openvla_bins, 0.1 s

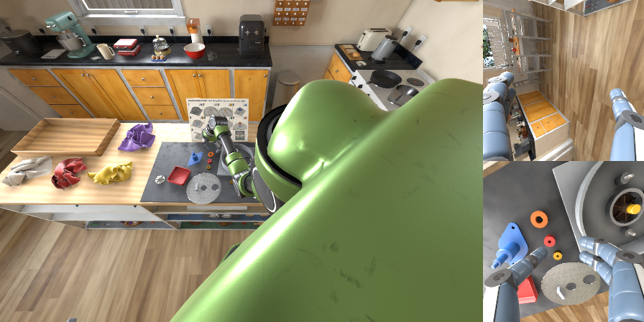R -174 -78 1000, 4 57 82, 95 24 -21, 43, tips 0 -30 145, 12 30 147, -12 30 147. L -544 516 442, -82 25 52, 56 51 65, 126, tips 0 75 145, 12 -74 147, -12 -74 147. Base. Head -54 56. Camera 922, 0 -56 -83

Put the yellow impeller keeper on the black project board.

147 129 128 129 123 120 86 128 128 128 128 128 128 128 128 128 128 128 128 128 128 128 255 128 128 128 128 128 128 128 128 128 128 128 128 128 128
